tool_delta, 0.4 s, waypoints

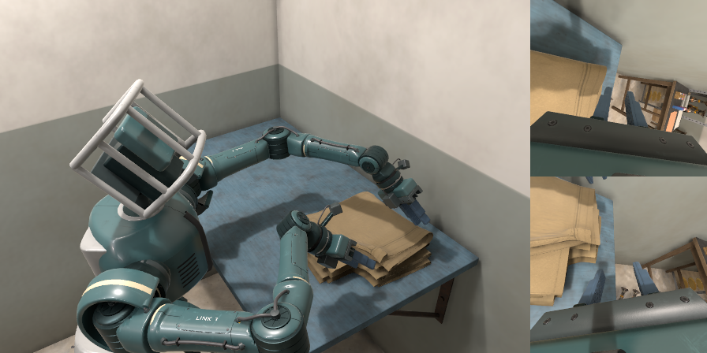R 192 777 769, 78 63 6, 50 -56 -66, 50. L 377 781 926, 59 74 -33, 39 -62 -68, 25. Base. Camera 917, -3 56 83, 100 5 0

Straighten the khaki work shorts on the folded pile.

R482510502519519505510 L506495503511500505500 B499500500
